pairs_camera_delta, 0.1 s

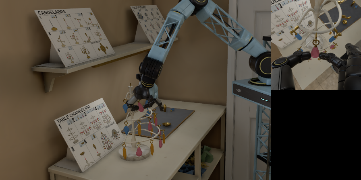R 29 90 1539, -15 67 73, 93 -16 34, 23, tips 0 -27 158, 30 102 173, 0 19 160, -30 102 173. Base. Camera 788, -5 -97 -26

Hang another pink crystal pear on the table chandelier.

position x=-1 y=+1 z=+2 rotation rx=-0.2 ry=-0.1 rz=+0.7 grip=-15 thumb thumb_x=+0 thumb_y=+3 thumb_z=-2 index index_x=+0 index_y=+0 index_z=+0 middle middle_x=+0 middle_y=-4 middle_z=-2 ring ring_x=+0 ring_y=-1 ring_z=+0 | base forward=+0 left=+0 turn_left=+0.0
